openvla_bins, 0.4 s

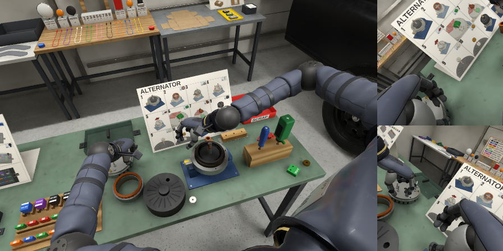R -15 62 805, -27 74 62, -67 -61 43, 26, tips 15 26 124, 24 67 125, 6 67 125, -10 40 66, -22 39 60. L -223 130 855, 6 65 76, -9 76 -64, 26, tips 14 -26 124, 24 -67 125, 6 -67 125, -10 -40 66, -21 -39 60. Base. Camera 804, -4 -70 -71

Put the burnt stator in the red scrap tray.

148 118 124 140 87 88 69 128 128 128 128 128 128 128 128 128 128 128 128 128 128 128 198 126 112 147 129 127 69 128 128 128 128 128 128 128 128 128 128 128 128 128 128 128 128 128 128
